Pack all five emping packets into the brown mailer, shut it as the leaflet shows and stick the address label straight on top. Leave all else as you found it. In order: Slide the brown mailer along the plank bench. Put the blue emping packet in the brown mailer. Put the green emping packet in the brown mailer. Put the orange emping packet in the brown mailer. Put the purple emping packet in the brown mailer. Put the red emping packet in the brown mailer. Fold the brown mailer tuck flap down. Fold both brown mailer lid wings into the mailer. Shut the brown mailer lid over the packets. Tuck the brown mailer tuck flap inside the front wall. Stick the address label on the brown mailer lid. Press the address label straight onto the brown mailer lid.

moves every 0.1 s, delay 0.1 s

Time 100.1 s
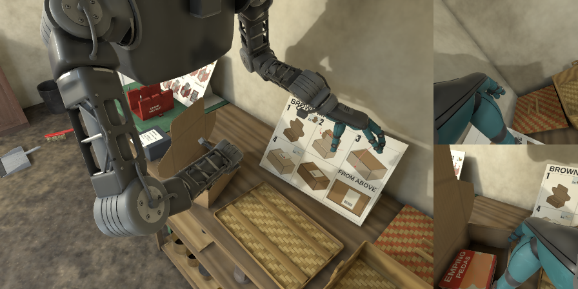C540 R507684433467590529567500574067t515491624i515603625m507543573r490540565e464609327 L598639401533593483418537543096t515512623i521394624m504394625r487393622e539617508

R517484452495519492500
R510483450495518492500
R506483448495518493500
R507483448495517493500
R506483449495517492500
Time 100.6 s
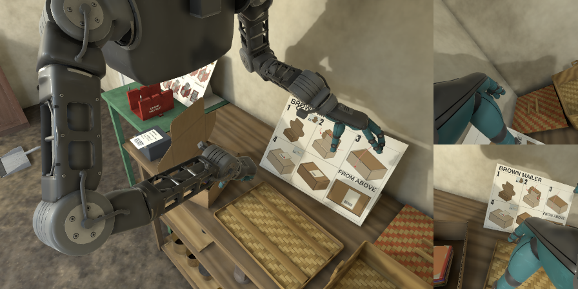C540 R517675407490595528588496547067t515491624i515603625m507543574r490540566e441605318 L598639401533593483418537543096t515512623i521394624m504394625r487393622e539617508

R506483448494518492500
R505483449495518493500
R506483449495517493500
R506483449495517493500e472486498
R506483449495518493500e475487499
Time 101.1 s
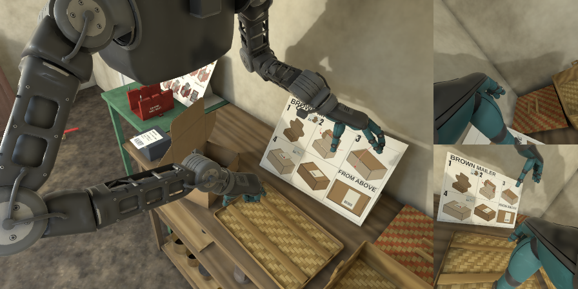C540 R521666379510598519597486518067t515491624i515603625m507543574r490540566e420598316 L598639401533593483418537543096t515512623i521394624m504394625r487393622e539617508

R507482449494518492500
R507483449494518492500
R507483450495517493500
R507483449495517493500
R507483449495518493500
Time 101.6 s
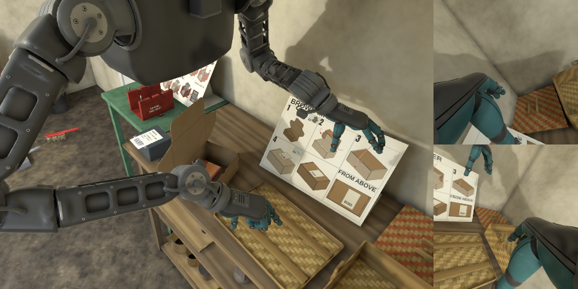C540 R525657351527596504596474488067t515491624i515603625m507543574r490540566e409592316 L598639401533593483418537543096t515512623i521394624m504394625r487393622e539617508

R507484450495518493500
R507483450494518492500e497499501
R507483449494518492500
R508483449495518493500
R508484452495517493500
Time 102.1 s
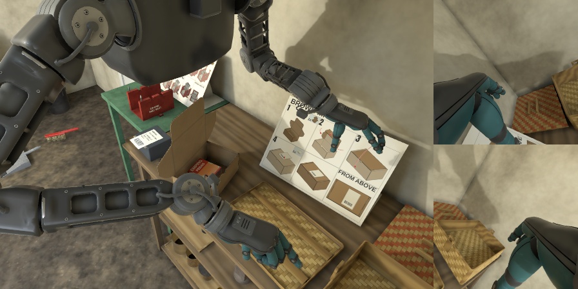C540 R529648323537591484583459461067t515491624i515603625m507543574r490540566e405591317 L598639401533593483418537543096t515512623i521394624m504394625r487393622e539617508

R506487461495514494500
R504491472497510496500
R503495486498505498500
R501498495
hold
